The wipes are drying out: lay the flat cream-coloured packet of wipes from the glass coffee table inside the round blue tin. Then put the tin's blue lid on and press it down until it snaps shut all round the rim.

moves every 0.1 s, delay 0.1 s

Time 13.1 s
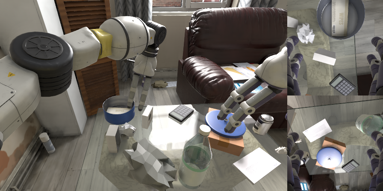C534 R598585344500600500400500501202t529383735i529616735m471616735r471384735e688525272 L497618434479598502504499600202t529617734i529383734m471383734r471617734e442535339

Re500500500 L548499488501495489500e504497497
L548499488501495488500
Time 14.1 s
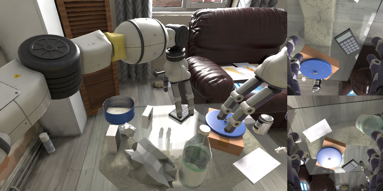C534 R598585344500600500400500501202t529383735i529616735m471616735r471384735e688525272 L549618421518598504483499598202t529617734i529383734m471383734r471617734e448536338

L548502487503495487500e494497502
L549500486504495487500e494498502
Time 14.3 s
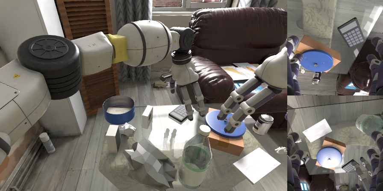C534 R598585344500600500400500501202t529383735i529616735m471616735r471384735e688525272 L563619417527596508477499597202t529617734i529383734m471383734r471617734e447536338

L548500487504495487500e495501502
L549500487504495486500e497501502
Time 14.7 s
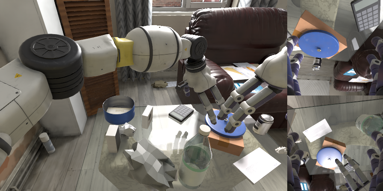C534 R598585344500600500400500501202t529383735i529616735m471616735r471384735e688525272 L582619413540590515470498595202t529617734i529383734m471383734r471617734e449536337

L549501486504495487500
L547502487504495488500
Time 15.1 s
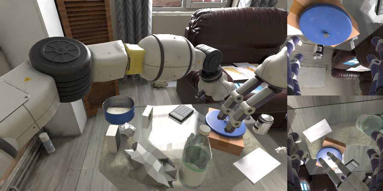C534 R598585344500600500400500501202t529383735i529616735m471616735r471384735e688525272 L604619408552582523461499592202t529617734i529383734m471383734r471617734e454537336

L527500492503498492500
L514500496502499495500
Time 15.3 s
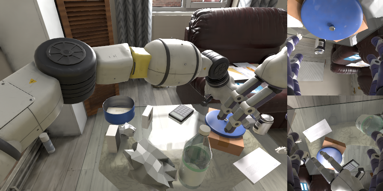C534 R598585344500600500400500501202t529383735i529616735m471616735r471384735e688525272 L612619405557578526458500591202t529617734i529383734m471383734r471617734e457537335

L506500498
hold
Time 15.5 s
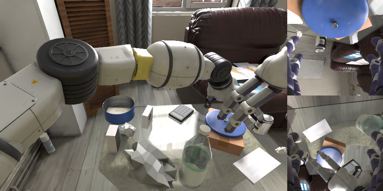C534 R598585344500600500400500501202t529383735i529616735m471616735r471384735e688525272 L615619405559576528458500591202t529617734i529383734m471383734r471617734e459537334

hold
L499508500
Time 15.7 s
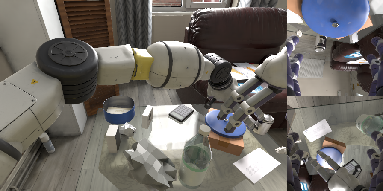C534 R598585344500600500400500501202t529383735i529616735m471616735r471384735e688525272 L615619405559576528458500591202t529617734i529383734m471383734r471617734e458537334

L499517499
L499528498500501499500
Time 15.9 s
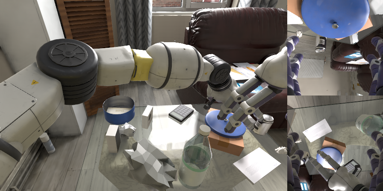C534 R598585344500600500400500501202t529383735i529616735m471616735r471384735e688525272 L614622405559576527458500591202t529617734i529383734m471383734r471617734e458539335

L499532499
L499529500
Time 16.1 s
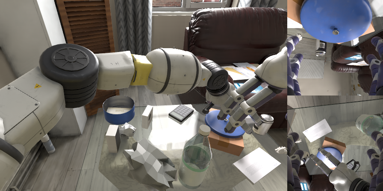C534 R598585344500600500400500501202t529383735i529616735m471616735r471384735e688525272 L614628404560576527459500591202t529617734i529383734m471383734r471617734e458541335

L500520499
L500513499
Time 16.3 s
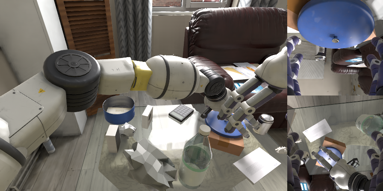C534 R598585344500600500400500501202t529383735i529616735m471616735r471384735e688525272 L614633404560575527459500591202t529617734i529383734m471383734r471617734e458544336

L500510500
L500507500
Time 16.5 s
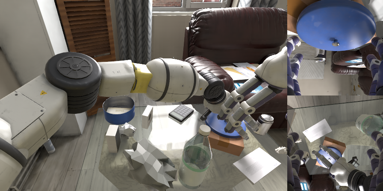C534 R598585344500600500400500501202t529383735i529616735m471616735r471384735e688525272 L614636404560575527459500591202t529617734i529383734m471383734r471617734e458546336

hold
hold
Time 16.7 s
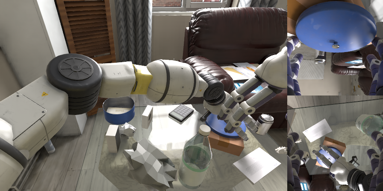C534 R598585344500600500400500501202t529383735i529616735m471616735r471384735e688525272 L614637404560575527459500591202t529617734i529383734m471383734r471617734e458547336

Lt500494500i500506500m500506500r500494500
hold
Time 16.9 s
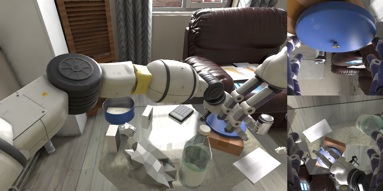C534 R598585344500600500400500501202t529383735i529616735m471616735r471384735e688525272 L614637404560575527459500591202t529617734i529384734m471383734r471617734e458547336

Lt500495500i500505500m500505500r500494500
Lt500500501r500499501
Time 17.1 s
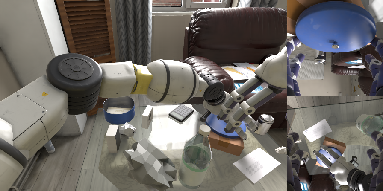C534 R598585344500600500400500501202t529383735i529616735m471616735r471384735e688525272 L614637404560575527459500591199t529612734i529388734m471389734r471610734e458547336

Lt500494503i500512504m500510504r500490504
Lt500486504i500522506m500520505r500479505
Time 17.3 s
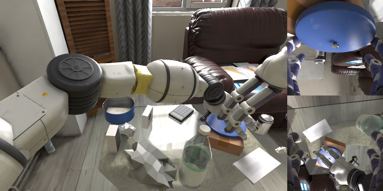C534 R598585344500600500400500501202t529383735i529616735m471616735r471384735e688525272 L614637404560575527459500591199t529613735i529388734m471390735r471610735e458547336

Lt500481505i500529507m500527506r500473506
Lr500480503
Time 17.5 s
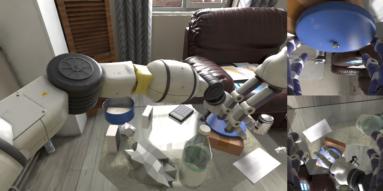C534 R598585344500600500400500501202t529383735i529616735m471616735r471384735e688525272 L614637404560575527459500591195t529611735i529391735m471408740r471591740e458547336

Lt500479504i500530505m500513501r500487501
L500500500i500529505
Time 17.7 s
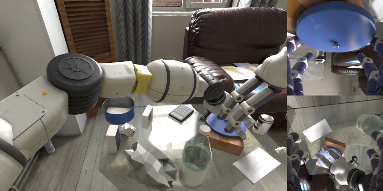C534 R598585344500600500400500501202t529383735i529616735m471616735r471384735e688525272 L614637404560575527459500591195t529612735i529391735m471417741r471582741e458547336

L500495500
L500488500
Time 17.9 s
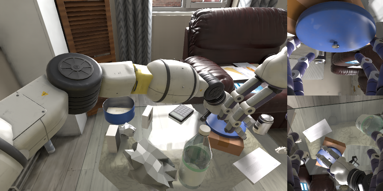C534 R598585344500600500400500501202t529383735i529616735m471616735r471384735e688525272 L614636404560575527459500591195t529611735i529390735m471421741r471578741e458546336

L500480500
L500476500
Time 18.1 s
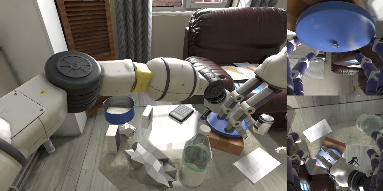C534 R598585344500600500400500501202t529383735i529616735m471616735r471384735e688525272 L614634404560575527459500591195t529611735i529390735m471421741r471578741e458545336

L500480500
L500486500
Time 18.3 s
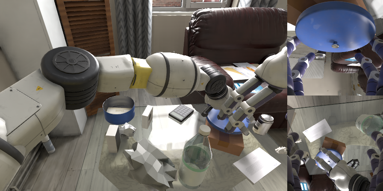C534 R598585344500600500400500501202t529383735i529616735m471616735r471384735e688525272 L614627404560575527458500591195t529611735i529390735m471421741r471578741e457542336

L500494500
hold
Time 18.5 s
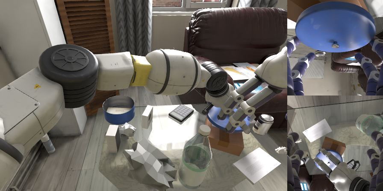C534 R598585344500600500400500501202t529383735i529616735m471616735r471384735e688525272 L614626404560575527459500591195t529611735i529390735m471421741r471578741e457541336

hold
L489498503
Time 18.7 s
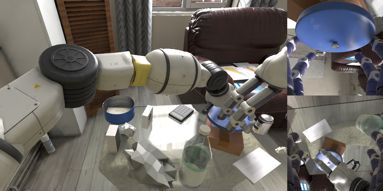C534 R598585344500600500400500501202t529383735i529616735m471616735r471384735e688525272 L614626404560575527459500591195t529611735i529390735m471421741r471578741e457541336

L477497506500499500500e479487505
L463495511
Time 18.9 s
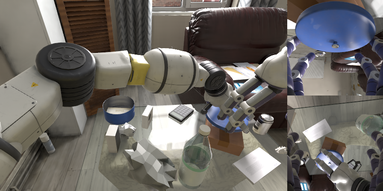C534 R598585344500600500400500501202t529383735i529616735m471616735r471384735e688525272 L611626405560575528458500591195t529611735i529390735m471421741r471578741e456540336

L454496512500499500500
L448495515500498499500
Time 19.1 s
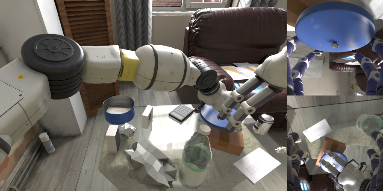C534 R598585344500600500400500501202t529383735i529616735m471616735r471384735e688525271 L599624408560574530456499590195t529611735i529390735m471421741r471578741e444533338

L449495513
L449496514498499501500
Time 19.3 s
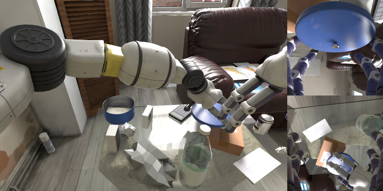C534 R598585344500600500400500501202t529383735i529616735m471616735r471384735e688525271 L591623410560573531455499589195t529611735i529390735m471421741r471578741e438532339

L449496514498499501500
L450495514499499500500
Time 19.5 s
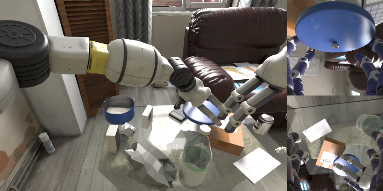C534 R598585344500600500400500501202t529383735i529616735m471616735r471384735e688525271 L577622414560574531454499589195t529611735i529390735m471421741r471578741e423529341

L449495514499498500500
L449495514
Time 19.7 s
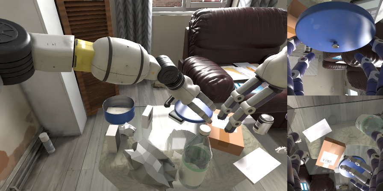C534 R598585344500600500400500501202t529383735i529616735m471616735r471384735e688525271 L569621416560573532453500588195t529611735i529390735m471421741r471578741e418528341

L447495515499498501500e457497498
L448495514e459498497
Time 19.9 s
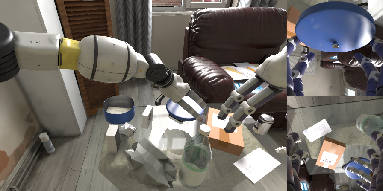C534 R598585344500600500400500501202t529383735i529616735m471616735r471384735e688525271 L557620419560573533452500588195t529611735i529390735m471421741r471578741e408527341

L450495513499499501500e460500496
L448494515499498500500
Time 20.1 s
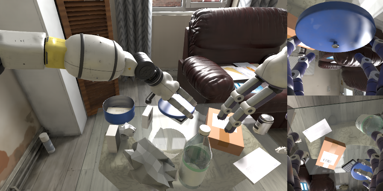C534 R598585344500600500400500501202t529383735i529616735m471616735r471384735e688525271 L544619423559573534450499587195t529611735i529390735m471421741r471578741e394526340

L448495514499498500500
L449494514499498500500
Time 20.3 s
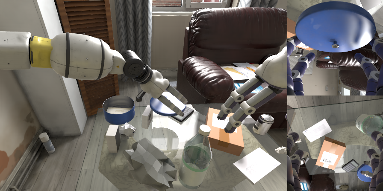C534 R598585344500600500400500501202t529383735i529616735m471616735r471384735e688525271 L535618425559573535449500586195t529611735i529390735m471421741r471578741e389526339

L449493514
L449493514500498500500
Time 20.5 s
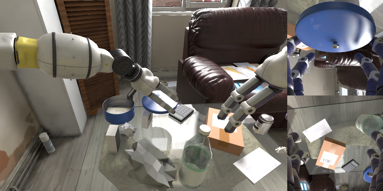C534 R598585344500600500400500501202t529383735i529616735m471616735r471384735e688525271 L524616428559573536448500585195t529611735i529390735m471421741r471578741e380527337

L449494514
L448493515500498500500e465504488
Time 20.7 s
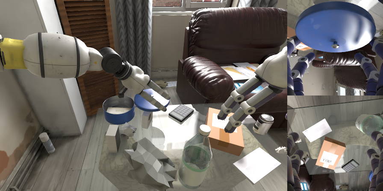C534 R598585344500600500400500501202t529383735i529616735m471616735r471384735e688525271 L510615432558572537447500584195t529611735i529390735m471421741r471578741e367529334

L450494514499498500500
L450496514499498500500
